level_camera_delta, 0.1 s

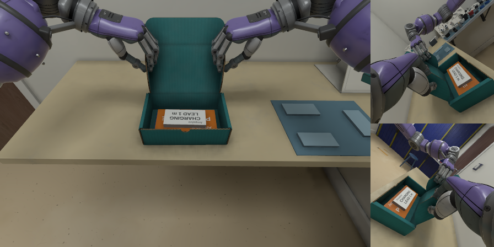R 95 227 398, -31 94 11, -95 -30 -4, 0, tips 15 42 122, 21 55 124, 4 54 124, -11 60 120. L -96 227 397, 31 94 12, -95 31 3, 0, tips 15 -43 121, 19 -56 124, 4 -55 123, -12 -59 120. Base. Head 0 47. Camera 1143, 0 73 68, 100 0 0

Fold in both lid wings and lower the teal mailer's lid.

R498501497504499500501t505523489i499486493m500496498r499503501 L501501497504501500500t505478489i501515493m500504498r499496502 B500500500
